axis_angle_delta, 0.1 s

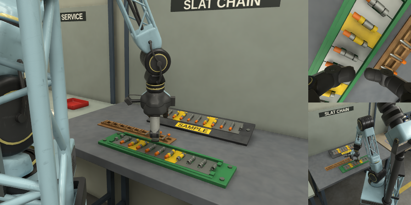R 383 -366 63, 18 -7 -98, 95 -25 19, 14, tips 0 -19 158, 30 125 157, 0 18 160, -30 124 157. Camera -375 -205 394, 95 -19 -26, -19 -98 2

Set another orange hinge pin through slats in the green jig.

position: 1.3 -0.1 0.0; rotation: -0.05 0.02 -1.00 12.5; gripper: 1.4; thumb: 0.0 0.0 0.0; index: 0.0 0.0 0.0; middle: 0.0 0.0 0.0; ring: 0.0 0.0 0.0
